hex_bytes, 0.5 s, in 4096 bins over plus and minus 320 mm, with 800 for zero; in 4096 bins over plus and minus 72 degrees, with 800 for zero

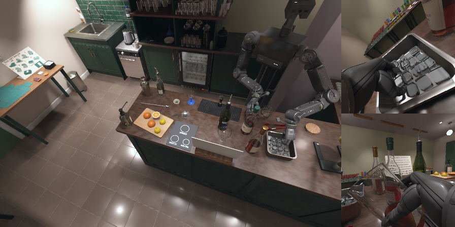R 551 1026 763, 7 57 -82, -85 -39 -34, 81, tips 12 -15 102, 17 82 106, 3 81 107, -11 80 103, -24 81 89. L 693 1093 543, 0 100 0, 17 0 99, 24, tips 13 -21 104, 20 -58 105, 5 -58 105, -9 -34 48, -18 -34 43. Base. Camera 1141, -8 79 61, 99 10 0

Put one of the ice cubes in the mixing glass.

80080080080080080027180080080080080080080080080080080080080080080081B8146CC7FA82E833E388008008008008008008008008008017FB7FA800800800800800800
